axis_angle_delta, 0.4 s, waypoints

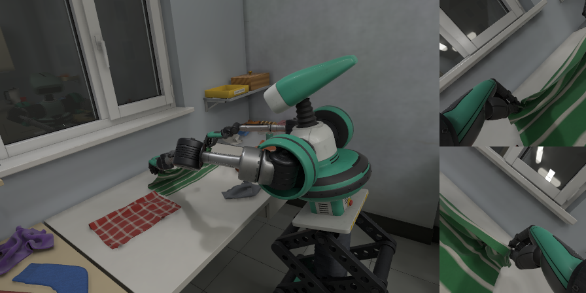R 784 -244 874, 44 13 -89, 85 26 46, 0, tips 15 51 120, 23 58 126, 4 51 124, -13 49 121, -28 51 109. L 787 126 875, 44 -16 -88, -82 32 -47, 0, tips 15 -46 125, 24 -53 127, 2 -47 125, -13 -47 122, -28 -49 110. Base. Camera -257 883 1442, 60 -72 -35, -78 -61 -9

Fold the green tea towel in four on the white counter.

right position: -2.6 0.0 -2.6; rotation: -0.28 0.96 -0.02 7.6; thumb: 0.4 1.6 -0.9; index: -0.3 -1.8 -0.7; middle: 0.0 -0.4 -0.2; ring: 0.0 0.1 0.0; little: 0.0 0.1 0.0
left position: -2.6 0.0 -2.4; rotation: 0.38 0.92 -0.12 7.9; thumb: 0.4 -3.0 -1.5; index: -0.5 2.1 -0.9; middle: 0.2 0.8 -0.4; ring: 0.0 0.0 0.0; little: 0.0 0.0 0.0
base: 0.0 0.0 0.0
